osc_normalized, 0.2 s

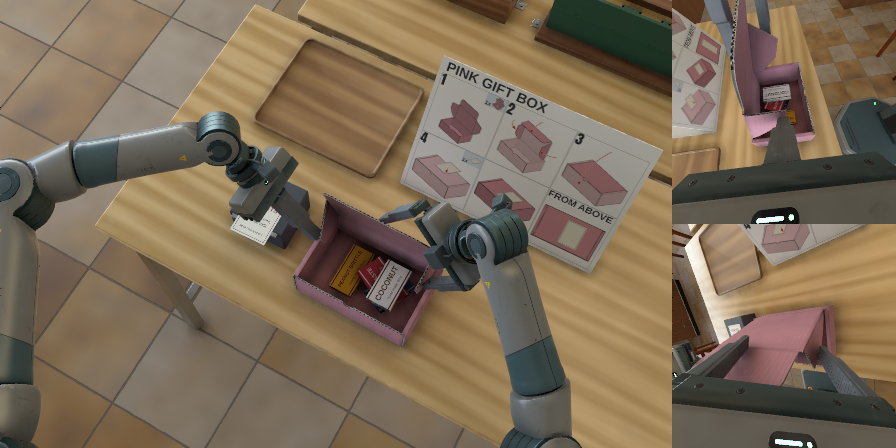R 691 -122 202, 4 50 -86, -36 -80 -48, 128. L 661 53 165, -3 -64 -77, -100 5 0, 0. Base. Camera 200 -267 1486, 34 20 -92, 45 -89 -3

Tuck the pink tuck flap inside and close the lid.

[-0.132, 0.022, -0.119, -0.001, -0.069, 0.134, -1.00, -0.090, 0.008, -0.140, 0.000, 0.000, 0.000, 1.00, 0.000, 0.000, 0.000]
